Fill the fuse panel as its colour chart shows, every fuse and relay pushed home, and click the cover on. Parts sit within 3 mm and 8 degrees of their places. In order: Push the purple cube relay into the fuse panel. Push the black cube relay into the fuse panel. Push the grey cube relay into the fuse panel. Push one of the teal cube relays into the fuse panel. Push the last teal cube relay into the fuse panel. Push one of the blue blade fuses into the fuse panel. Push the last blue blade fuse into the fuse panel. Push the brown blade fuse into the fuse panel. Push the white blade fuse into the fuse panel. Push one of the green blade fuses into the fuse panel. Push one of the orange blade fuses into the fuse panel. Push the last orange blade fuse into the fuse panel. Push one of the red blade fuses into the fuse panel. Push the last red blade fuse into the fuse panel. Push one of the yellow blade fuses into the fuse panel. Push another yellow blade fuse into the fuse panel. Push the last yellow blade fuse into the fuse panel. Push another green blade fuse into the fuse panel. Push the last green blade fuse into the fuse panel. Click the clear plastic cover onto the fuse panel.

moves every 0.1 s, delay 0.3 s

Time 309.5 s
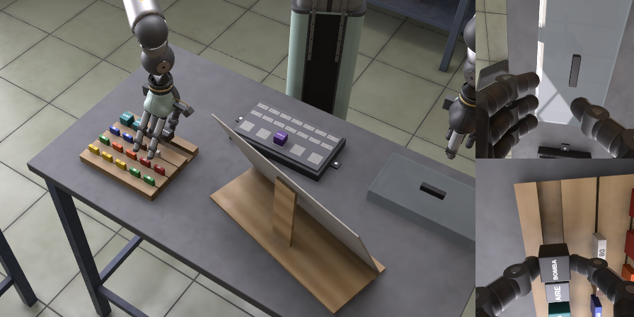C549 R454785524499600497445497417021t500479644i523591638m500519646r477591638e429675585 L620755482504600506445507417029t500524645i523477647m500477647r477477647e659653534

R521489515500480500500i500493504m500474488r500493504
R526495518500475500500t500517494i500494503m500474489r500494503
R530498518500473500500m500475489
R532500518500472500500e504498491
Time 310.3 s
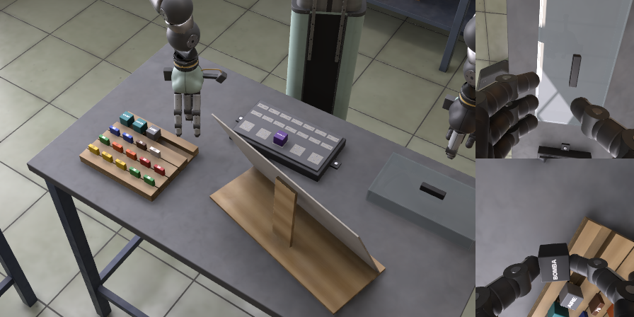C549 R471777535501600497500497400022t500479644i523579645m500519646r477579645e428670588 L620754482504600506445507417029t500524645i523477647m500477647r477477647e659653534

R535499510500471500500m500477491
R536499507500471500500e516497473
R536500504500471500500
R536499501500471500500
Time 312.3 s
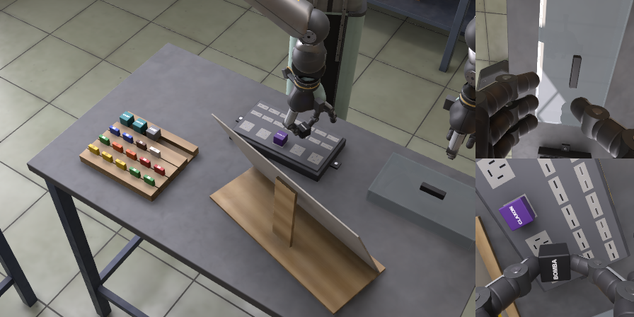C549 R540777520502600504582496556022t500479644i523578645m500519646r477578645e480666541 L620755482503600506445507417029t500524645i523477647m500477647r477477647e658652533

R507511490499488500500
R503514496
R500514499
R499509501
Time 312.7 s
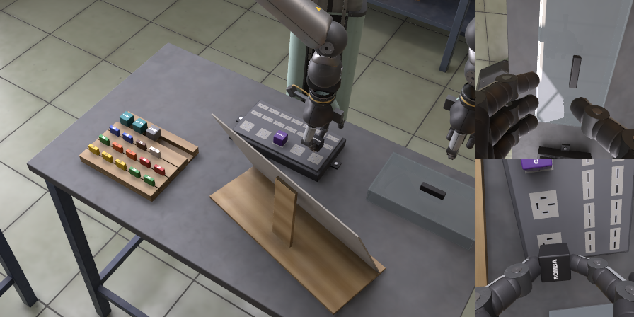C549 R548780510501600505557496582021t500480644i523579645m500519646r477579645e492666538 L620755482503600506445507417029t500524645i523477647m500477647r477477647e659652533

R499502502500500500500
R499499502
hold
R499499501
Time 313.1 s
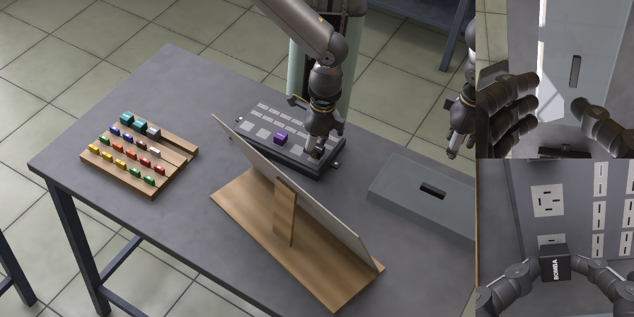C549 R549785509501600504555496583021t500480644i523578645m500519646r477578645e495670538 L620755482503600506445507417029t500524645i523477647m500477647r477477647e659652533

hold
R498499501
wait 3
R498500501
R497500501
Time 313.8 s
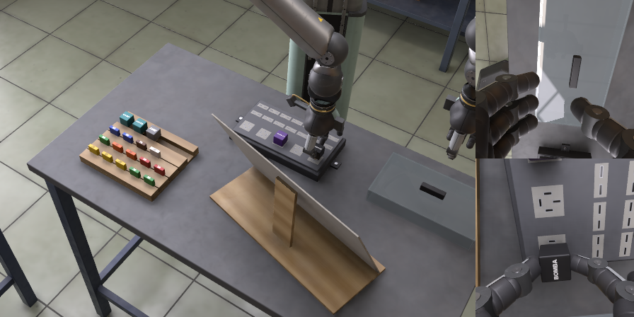C549 R548785509501600505555496583021t500480644i523578645m500519646r477578645e495670538 L620755482503600506445507417029t500524645i523477647m500477647r477477647e659652533

R497500501
hold
R499500501
R499502501
R499503502
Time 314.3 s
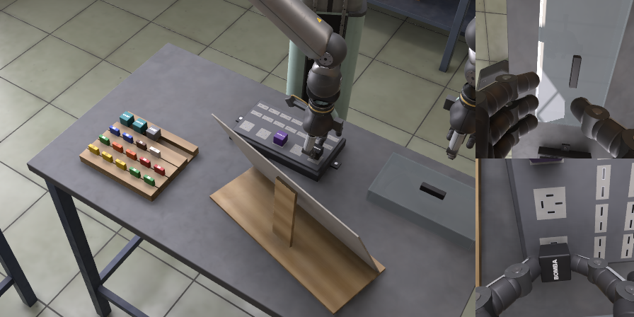C549 R548785509501600505555496583021t500480644i523578645m500519646r477578645e495670538 L620755482503600506445507417029t500524645i523477647m500477647r477477647e659652533

R499504502
R499504501
R499504501
R499504501
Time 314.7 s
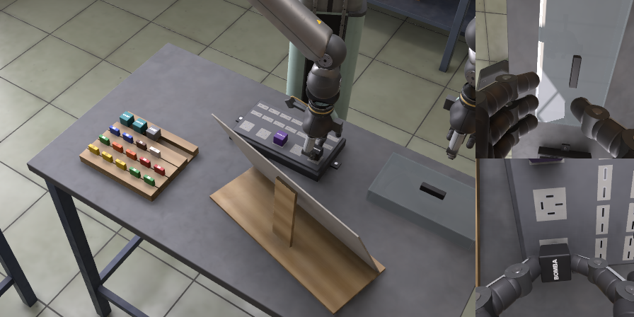C549 R548786509501600505555496583021t500480644i523578645m500519646r477578645e495671538 L620755482503600506445507417029t500524645i523477647m500477647r477477647e659652533

hold
hold
R498504502
R498507502
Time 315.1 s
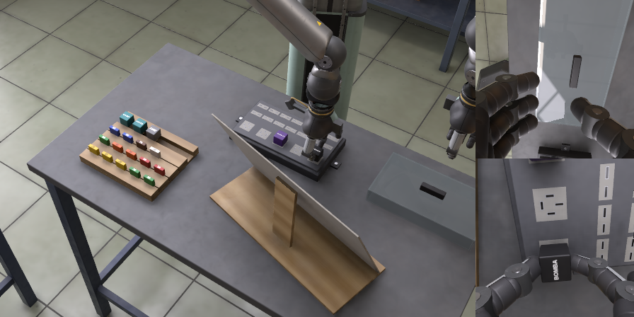C549 R548787509501600504555496583021t500480644i523578645m500519646r477578645e495671538 L620755482503600506445507417029t500524645i523477647m500477647r477477647e658652533

R498509501
R499511501
R498513502
R498511502
R498511502
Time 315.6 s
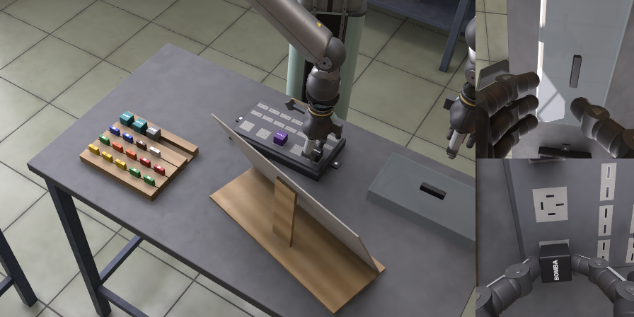C549 R548788509501600504555496583021t500481644i523578645m500519646r477578645e495672538 L620755482503600506445507417029t500524645i523477647m500477647r477477647e658652533

R499510502t500520492m500468485
R499506502t500507498m500488497
R499501502t500499500m500499500
R499500502m500500501
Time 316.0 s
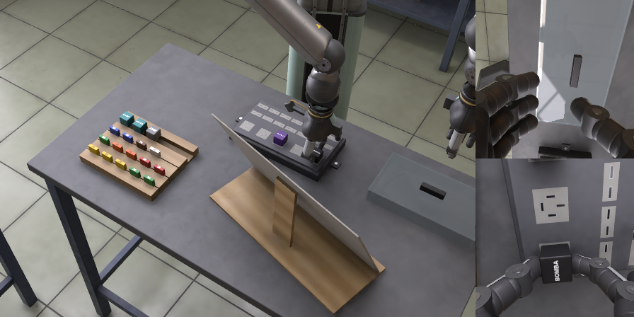C549 R548789509501600504555496583021t500481643i523578645m500520645r477578645e496673538 L620754483503600506445507417029t500524645i523477647m500477647r477477647e658653533

R499499502t500499500
R499497502t500499500m500499500
R499495502t500497500i500502499m500501499r500502499
R499490502t500494500i500509496m500503499r500509496
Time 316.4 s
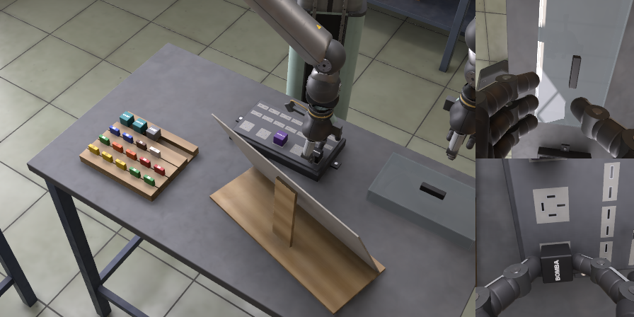C549 R548789509501600505555496583025t500480644i523578645m500522646r477578645e495673538 L620755482503600506445507417029t500524645i523477647m500477647r477477647e658653533

R499484502t500493501i500513493m500505500r500513493
R496481505500504500500t500495501i500517490m500503500r500517490
R492482510500509500500i500515490r500515490
R486486515500515500500i500512491r500512491
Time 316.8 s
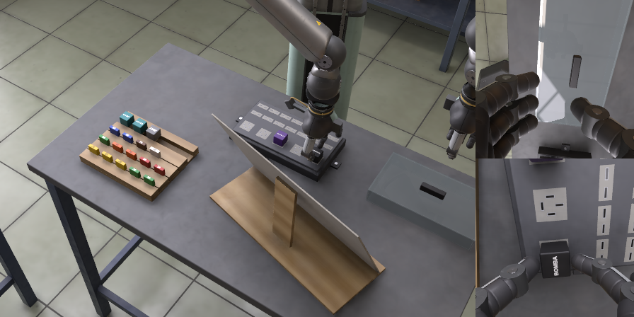C549 R548786509501600504555496583030t500476644i523582643m500524646r477582643e495671538 L620754482503600506445507417029t500524645i523477647m500477647r477477647e659652533

R481490520500520500500i500507494r500507494e473496506 Le496501498
R476495524500524499500i500504496r500504496e468499509 Le496502498
R473498525500527499500
R472500525500529500500
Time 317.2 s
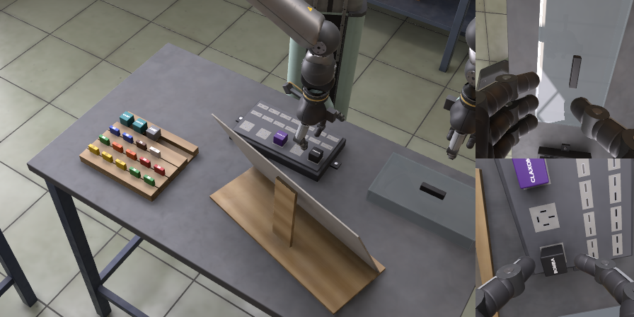C549 R545780513501600504565496575036t500472645i523598633m500526646r477598633e488668539 L620755482503600506445507417029t500524645i523477647m500477647r477477647e659652533

R471500525500529500500i500501500r500501500
R470500524500529500500
R468500522500529500500
R468500520500529500500e469503520
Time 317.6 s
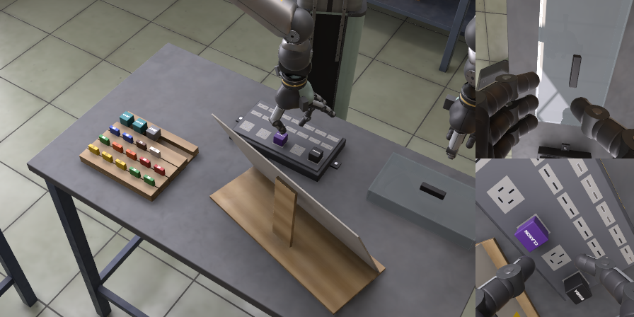C549 R532779524503600502592496539036t500472645i523602629m500526646r477602629e472668544 L620754482503600506445507417029t500524645i523477647m500477647r477477647e659652533

R468500519501529500500e471502521
R466499517501529500500e470502524
R465499516500529500500e471501526
R465500513500529500500
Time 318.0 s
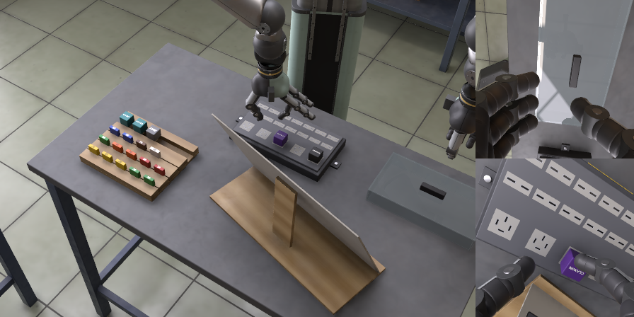C549 R518779533504600501600496496036t500472645i523603629m500526646r477603629e457670553 L620755482503600506445507417029t500524645i523477647m500477647r477477647e659653533

R465500511500529500500
R464499509500529500500
R464499508500528500500
R463500505500528501500
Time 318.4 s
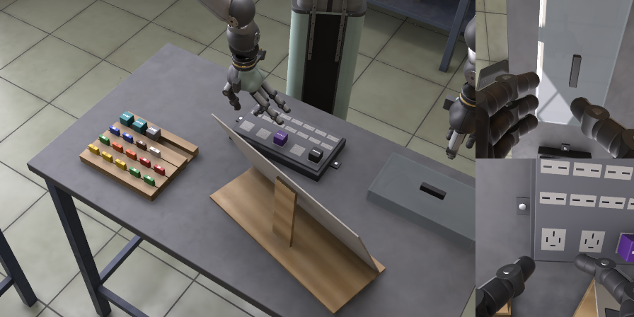C549 R503779539504600499588496453036t500472645i523602629m500526646r477602629e443671565 L620755482503600506445507417029t500524645i523477647m500477647r477477647e659653533

R463500503500529501500e484498525
R464499500500529500500e487497523
R464499499500529500500e489500522
R464499497500528500500e491500519
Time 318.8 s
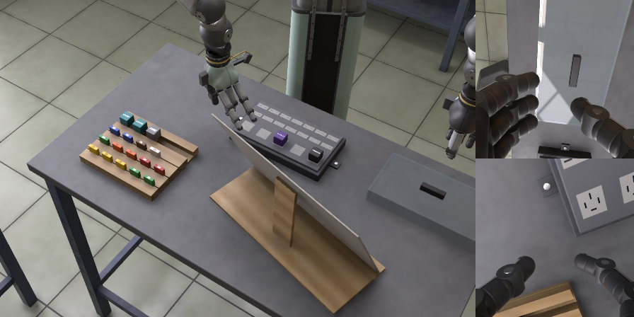C549 R487779541502600498559497420036t500472645i523602629m500526646r477602629e433672579 L620754482503600506445507417029t500524645i523477647m500477647r477477647e658653533

R464499495500528500500e493500516
R464499493500529500500e495499512
R465499492500529500500
R465499490500529500500
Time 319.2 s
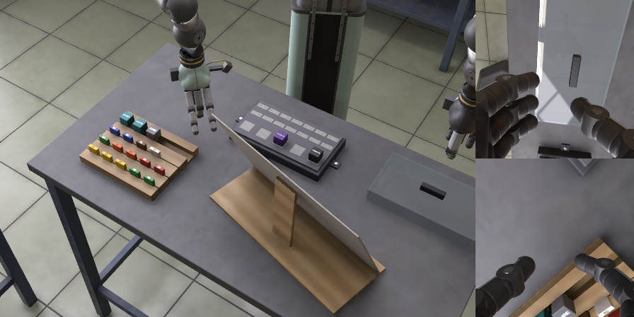C549 R470779540501600497519497402036t500472645i523602629m500526646r477602629e427671590 L620755482504600506445507417029t500524645i523477647m500477647r477477647e658653533

R467499490500528501500
R470502490500525501500
R475506490500522500500
R481512492500517500500
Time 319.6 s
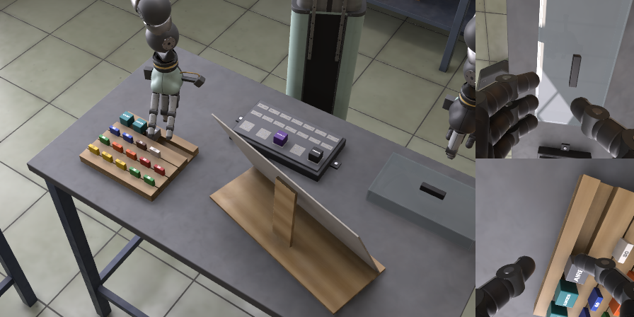C549 R455779535500600497475497403036t500472645i523602629m500526646r477602629e425671595 L620755482504600506445507417029t500524645i523477647m500477647r477477647e658652533

R488515495500511501500
R495510498499505501500
hold
hold
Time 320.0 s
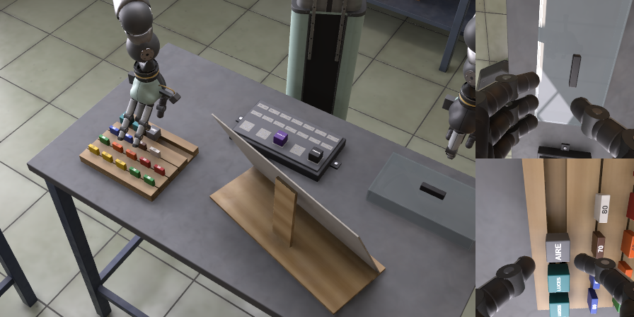C549 R444783531499600498447498415036t500472645i523602629m500526646r477602629e425672594 L620754482504600506445507417029t500524645i523477647m500477647r477477647e658652533

hold
hold
hold
R502499500
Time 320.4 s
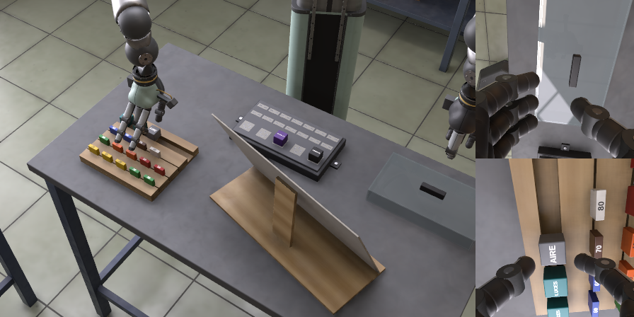C549 R443785531499600497445497417036t500472645i523602629m500526646r477602629e426674593 L620754482504600506445507417029t500524645i523477647m500477647r477477647e658652533

R503499500
hold
hold
hold
R500504502500500499500
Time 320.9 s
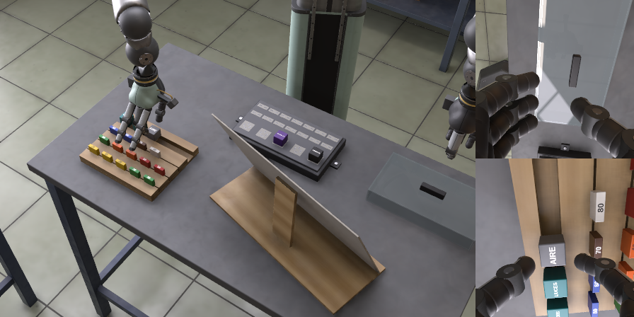C549 R444785530499600497445497417036t500472645i523602629m500526646r477602629e426674593 L620754482504600506445507417029t500524645i523477647m500477647r477477647e658652533

R500509503
R500511503
R501511502t500501500m500499500
R501507500t500505500m500496500
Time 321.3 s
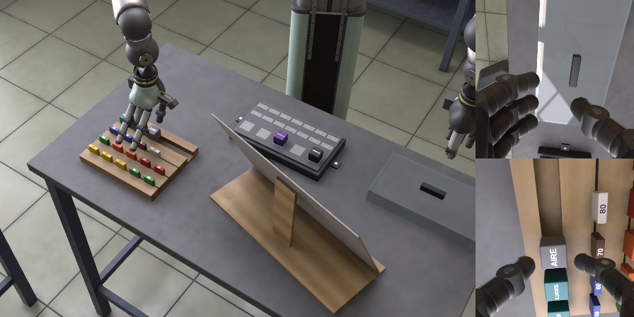C549 R444786531499600497445497417036t500472645i523602629m500526646r477602629e426674593 L620754482504600506445507417029t500524645i523477647m500477647r477477647e658652533

R501503501
R501501501t500505500m500496500
Rt500504500m500496500
Rm500497499
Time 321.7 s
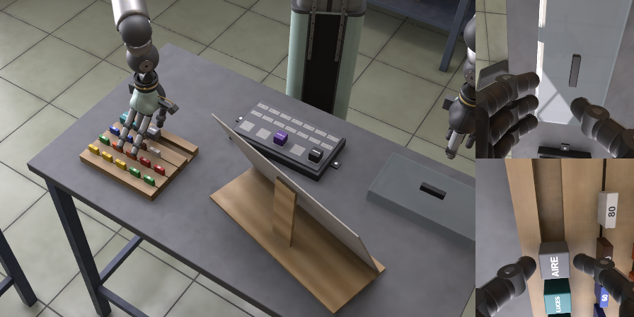C549 R444790531500600497445498417032t500474645i523602629m500524646r477602629e426676592 L620754482504600506445507417029t500524645i523477647m500477647r477477647e658652533

Rt500512496i500498502m500483494r500498502
Rt500521491i500495504m500468485r500495504
R501497501t500525488i500492506m500464481r500492506
R501493501t500523489i500493506m500467483r500493506
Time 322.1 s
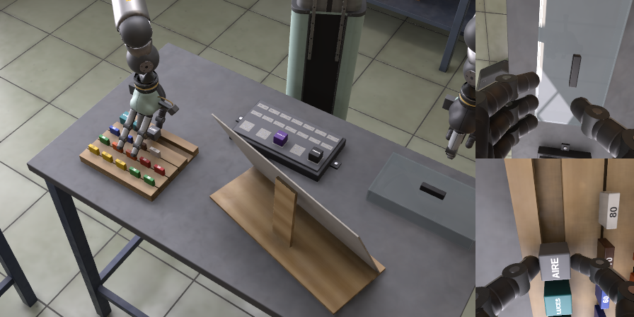C549 R444791531499600497445497417025t500478645i523602629m500521646r477602629e427676592 L620754482504600506445507417029t500524645i523477647m500477647r477477647e658652533

R501487501t500522491i500494505m500469485r500494505e500493498
R501482502t500521492i500493505m500470486r500493505
R502477501500499500500t500520492
R504476502500496500500m500471487
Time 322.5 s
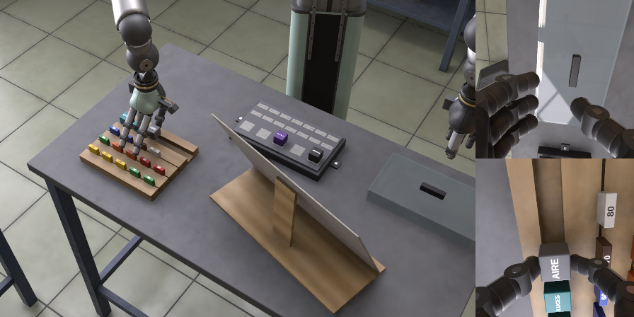C549 R444789531499600497445497417021t500480644i523595635m500519645r477595635e426676592 L620755482504600506445507417029t500524645i523477647m500477647r477477647e658652533

R507477503500492500500t500519492i500496503m500472487r500496503
R512482504500486500500t500518493i500495503m500473488r500495503
R517488505500480500500i500496502r500496502
R521494505500475500500t500517493i500500499m500474489r500500499
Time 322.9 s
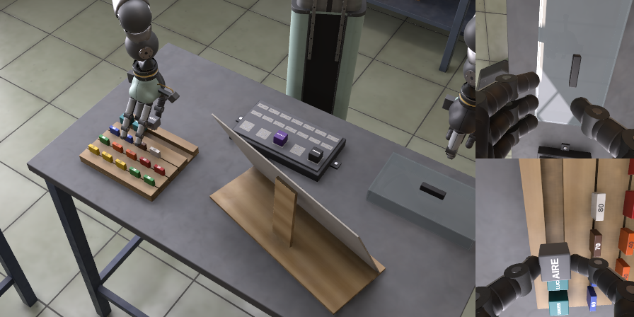C549 R445780531500600497449497414021t500480644i523589640m500519645r477589640e425672595 L620754482504600506445507417029t500524645i523477647m500477647r477477647e658652533

R523498505501472501500i500499500r500499500
R524499505501471500500i500497502m500475489r500497502e504497488
R523499505500471500500i500494503r500494503e504497489
R523499504499471500500e504499489
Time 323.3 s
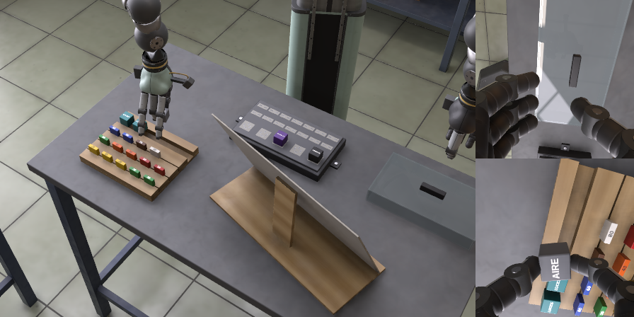C549 R452776533501600497479497402022t500480644i523585642m500519646r477585642e425670596 L620754482504600506445507417029t500524645i523477647m500477647r477477647e658652533

R524499505500471500500t500516494i500498501r500498501e505499487
R524499504500471500500i500498500r500498500e506500486
R524499503500471500500e506499486
R525499503500471500500e507498485
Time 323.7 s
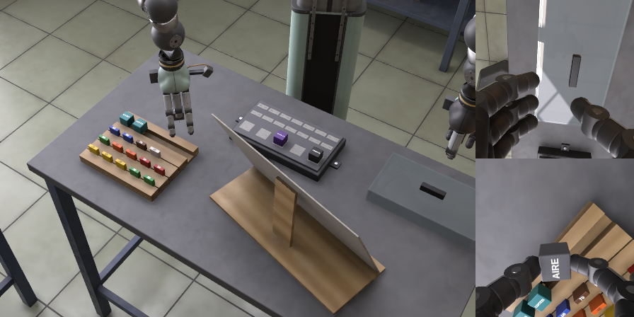C549 R462776535502600498523497403022t500480644i523579645m500519646r477579645e426669592 L620755482504600506445507417029t500524645i523477647m500477647r477477647e658652533

R525499502500471500500e508497484
R524499502500472500500
R523499501500472500500
R524499501500471499500
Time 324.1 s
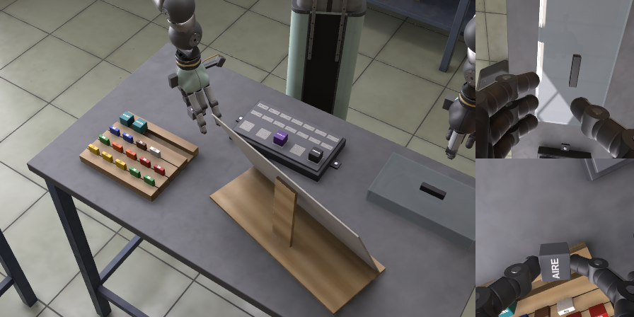C549 R473776536503600499563497422022t500480644i523578645m500519646r477578645e428669587 L620755482504600506445507417029t500524645i523477647m500477647r477477647e658653533

R524499500500471499500
R524499500500471500500
R524499500500471500500i500500501m500476490r500500501e515495478
R524499499500472500500
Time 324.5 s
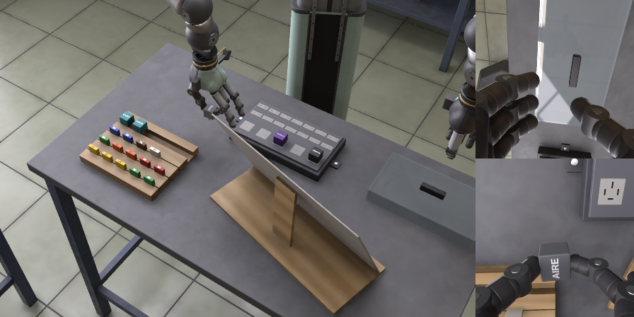C549 R483776536504600500590497456022t500480644i523578645m500519646r477578645e432668581 L620754482503600506445507417029t500524645i523477647m500477647r477477647e658652533

R524499498500471500500
R524499498500471500500
R523499498500472500500
R524499497500471500500
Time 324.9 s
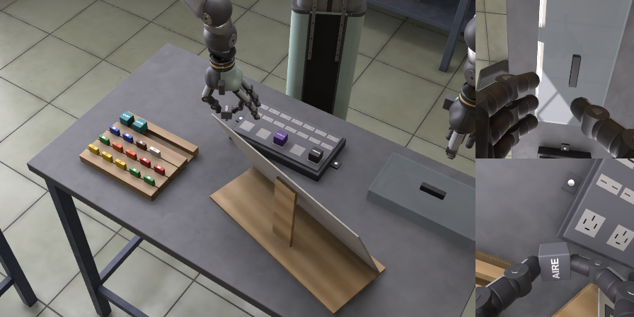C549 R492776535504600502600497493022t500480644i523579645m500519646r477579645e437667572 L620754482503600506445507417029t500524645i523477647m500477647r477477647e658652533

R523499497500471500500e521496479
R523499496500471500500e523495479
R523499496499472500500t500519492i500500499m500471487r500500499e522495481
R521501496499474500500t500526488m500462479
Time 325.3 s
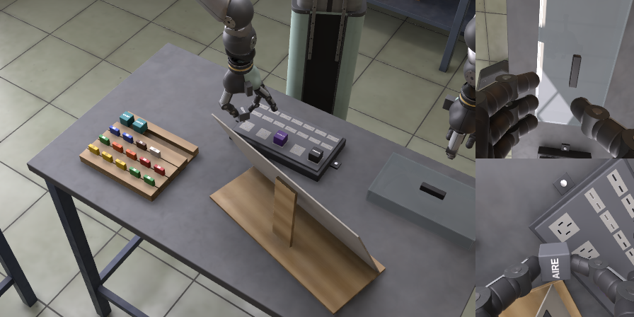C549 R502776534503600503593496537022t500480644i523578645m500519646r477578645e445666563 L620755482504600506445507417029t500524645i523477647m500477647r477477647e658652533

R517504497500478500500t500527487m500461478
R512509498500484500500
R508512499500490500500
R504514500500494500500
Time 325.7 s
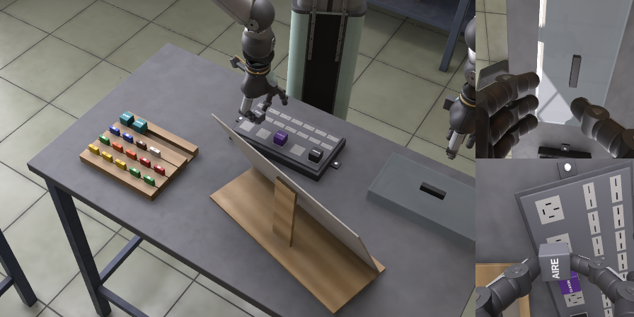C549 R513776531501600504566497575021t500480644i523577645m500519645r477577645e454664555 L620755482503600506445507417029t500524645i523477647m500477647r477477647e658653533

R501514500
R500510501
hold
hold
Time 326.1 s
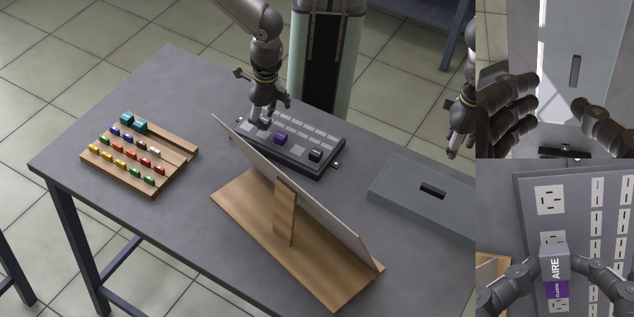C549 R516782531500600504555496584021t500480644i523578645m500519645r477578645e459667551 L620755482503600506445507417029t500524645i523477647m500477647r477477647e658653533

hold
hold
R499499502
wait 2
R499499501
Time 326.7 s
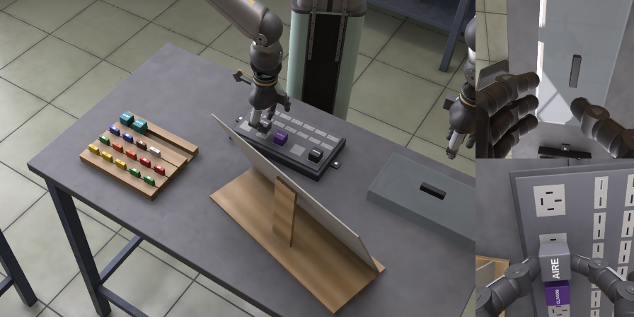C549 R516784531500600504555496584021t500480644i523578645m500519645r477578645e460669551 L620755482503600506445507417029t500524645i523477647m500477647r477477647e659653533

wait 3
R500500501
R500501501500500499500
R500503501
R499504501
R500505502
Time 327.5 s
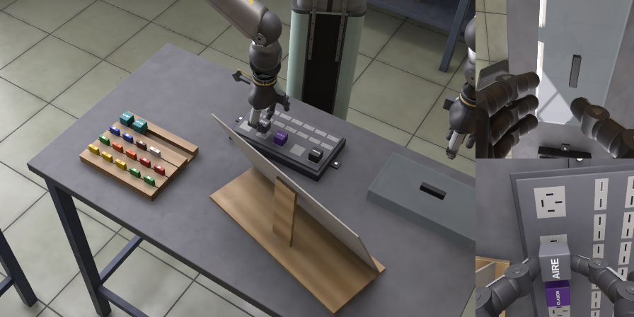C549 R516784531500600504555496583021t500480644i523578645m500519645r477578645e459669551 L620755482503600506445507417029t500524645i523477647m500477647r477477647e659653533

R500504501
R500504501
R500504501
R499504501
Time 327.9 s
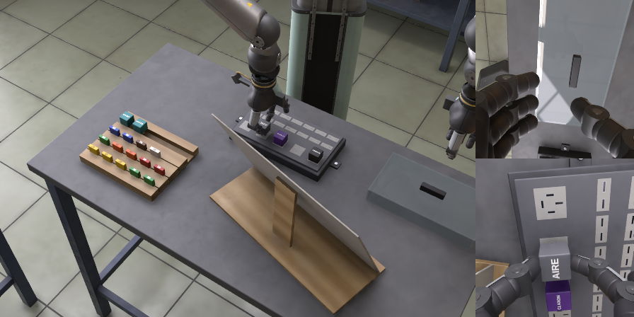C549 R515786531501600504555496583021t500480644i523578645m500519645r477578645e459670552 L620755482503600506445507417029t500524645i523477647m500477647r477477647e658653533

hold
hold
R500504501
R500507501
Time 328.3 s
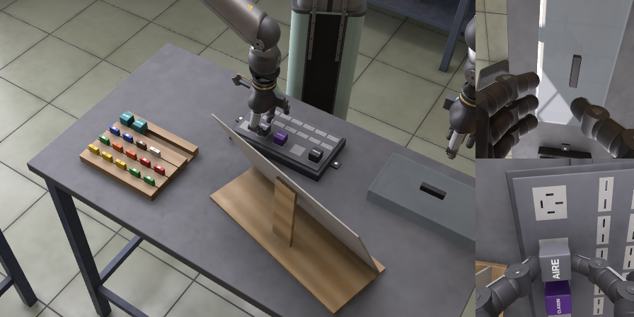C549 R516787531501600504555496584021t500480644i523578645m500519645r477578645e459671551 L620754482503600506445507417029t500524645i523477647m500477647r477477647e658653533

R499509502
R499511502
R499512502
R499511502
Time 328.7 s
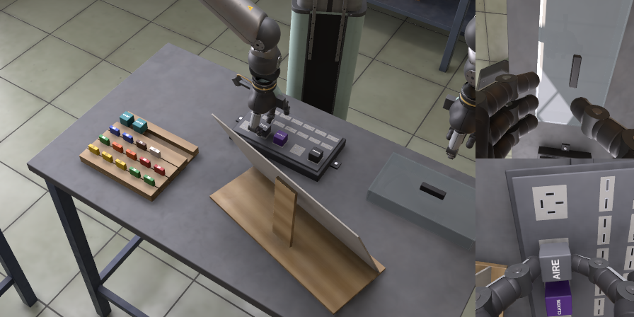C549 R516788530501600504555496584021t500481644i523578645m500519645r477578645e460672551 L620755482503600506445507417029t500524645i523477647m500477647r477477647e658653533

hold
R500510502t500520492m500468486
R500505502t500507498m500488497
R500501502t500499500m500499500
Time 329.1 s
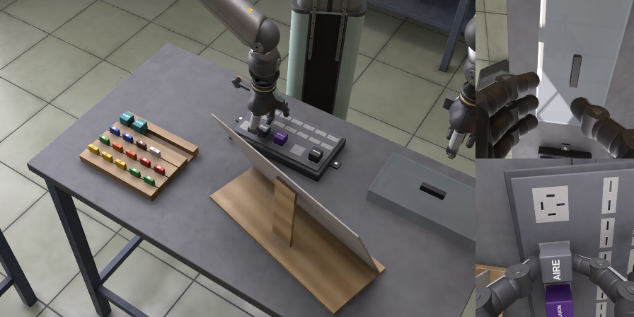C549 R516789531501600504555496584021t500481643i523578645m500520645r477578645e460673551 L620754482503600506445507417029t500524645i523477647m500477647r477477647e658653533

R500500502m500500501
R500499502t500499500
R500497502m500499500
R500495502t500497500i500502499m500502499r500502499
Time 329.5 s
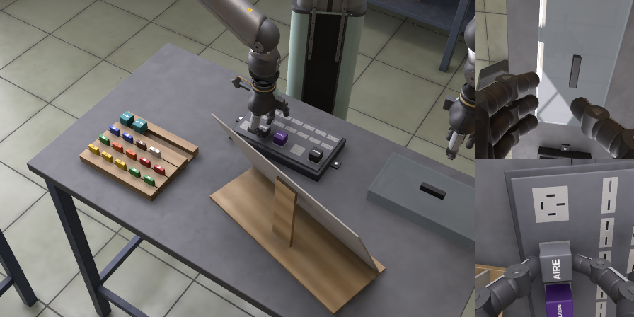C549 R516789530501600504555496584024t500480643i523578645m500521645r477578645e460673551 L620755482503600506445507417029t500524645i523477647m500477647r477477647e658653533

R500490502t500496500
R499484501500501500500m500503499e500489499
R496481501500504500500m500501500
R492482502500509500500t500498501i500510495m500501501r500510495
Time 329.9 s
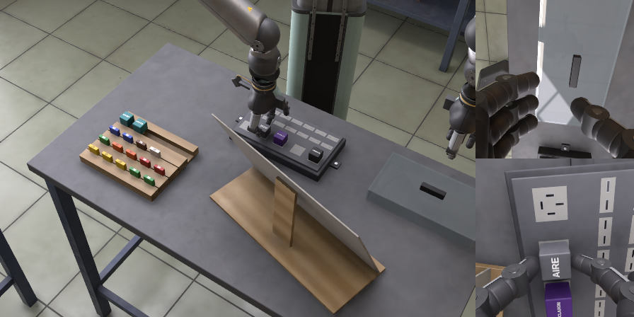C549 R516788531501600504555496584027t500477644i523578644m500523646r477578644e459672551 L620754482503600506445507417029t500524645i523477647m500477647r477477647e659653533

R487486502500515500500t500498501i500516491m500501501r500516491
R482490503500520500500t500498501m500502501
R477495503500524500500t500498501i500514491r500514491
R474498503500527500500i500509493r500509493
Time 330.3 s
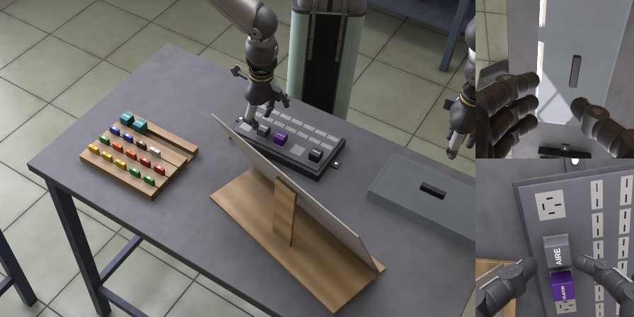C549 R513780531502600504563496578032t500474644i523584642m500525646r477584642e457667553 L620755482503600506445507417029t500524645i523477647m500477647r477477647e659653533

R474500504500529500500t500499500i500507495r500507495e481502518
R474500504500529500500e483500518
R474500504500529500500i500502498r500502498
R474499503500529500500
